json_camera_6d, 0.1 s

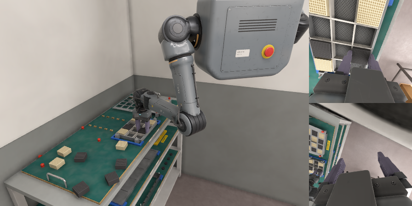R 395 -345 1355, 3 91 41, 98 -10 15, 94. L -66 149 1154, 2 91 42, 91 15 -38, 46. Base. Camera 656, -3 -91 -41
{"right": {"position": [0.395, -0.345, 1.355], "rotation": [-0.179, -0.403, 0.898, 0.984, -0.097, 0.153], "gripper": 0.094}, "left": {"position": [-0.066, 0.149, 1.154], "rotation": [0.406, -0.392, 0.826, 0.914, 0.150, -0.378], "gripper": 0.046}, "base": [0.000, 0.000, 0.000]}

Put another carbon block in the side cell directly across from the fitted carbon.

{"right": {"position": [0.395, -0.344, 1.355], "rotation": [-0.179, -0.403, 0.898, 0.984, -0.097, 0.152], "gripper": 0.094}, "left": {"position": [-0.066, 0.149, 1.154], "rotation": [0.406, -0.392, 0.826, 0.914, 0.150, -0.377], "gripper": 0.061}, "base": [0.000, 0.000, 0.001]}
